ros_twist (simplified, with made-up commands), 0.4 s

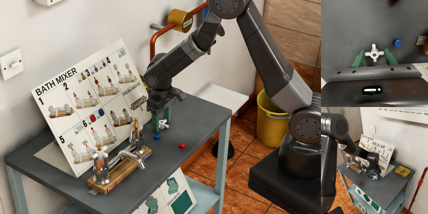R 518 165 17, 0 0 -100, -19 98 0, 57. Base. Camera -501 1161 1046, 59 -58 -56, -70 -72 0

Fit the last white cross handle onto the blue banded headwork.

twist: {linear: {x: 0.001, y: 0.000, z: 0.008}, angular: {x: 0.00, y: 0.00, z: 0.00}}
gripper: {position: 0.047}
cmd_vel: {linear: {x: 0.000, y: 0.000}, angular: {z: 0.000}}
